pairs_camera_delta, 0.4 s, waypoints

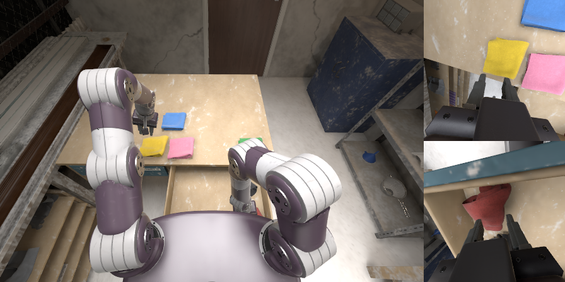R 167 341 849, 27 54 79, -96 18 21, 47. L -301 -45 836, -26 50 82, 96 14 22, 35. Base. Head 0 55. Camera 1650, 0 -57 -82

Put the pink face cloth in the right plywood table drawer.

R: position x=-7 y=-19 z=-23 rotation rx=-0.2 ry=+0.1 rz=+0.0 | L: position x=+0 y=+0 z=+0 | base forward=+0 left=+0 turn_left=+0.0 | head pan=-0.1 tilt=+0.0
